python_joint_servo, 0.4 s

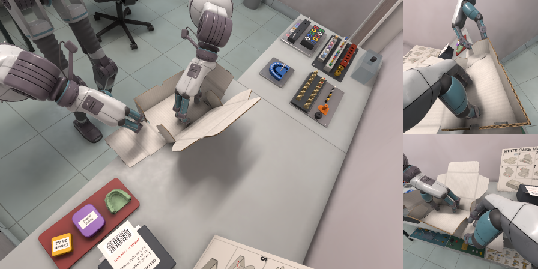R joints 17 20 6 119 47 -72 20, 605 -213 905, 7 57 -82, 100 -2 7, 31, tips 22 32 153, 30 84 154, 6 83 155. L joints 65 27 -59 93 64 -60 -36, 707 -52 875, 22 0 -98, -12 99 -3, 71, tips 21 -11 153, 30 -103 155, 6 -103 154. Torso joints 517. Base. Camera 926 -480 1498, -18 50 -85, 80 58 18
right.servo_j([0.301, 0.355, 0.101, 2.086, 0.813, -1.258, 0.354])
right.gripper.move(0.031)
right.move_thumb(0.022, 0.032, 0.153)
right.move_index(0.030, 0.084, 0.154)
right.move_middle(0.006, 0.083, 0.155)
left.servo_j([1.142, 0.470, -1.035, 1.631, 1.120, -1.046, -0.628])
left.gripper.move(0.071)
left.move_thumb(0.021, -0.011, 0.153)
left.move_index(0.030, -0.103, 0.155)
left.move_middle(0.006, -0.103, 0.154)
torso.move(0.517)
base.move(0.000, 0.000, 0.000)

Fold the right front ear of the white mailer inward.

right.servo_j([0.297, 0.394, 0.147, 2.069, 0.877, -1.261, 0.328])
right.gripper.move(0.030)
right.move_thumb(0.022, 0.033, 0.153)
left.servo_j([1.125, 0.471, -1.029, 1.622, 1.132, -1.016, -0.647])
left.gripper.move(0.056)
left.move_thumb(0.026, -0.021, 0.153)
left.move_index(0.029, -0.103, 0.155)
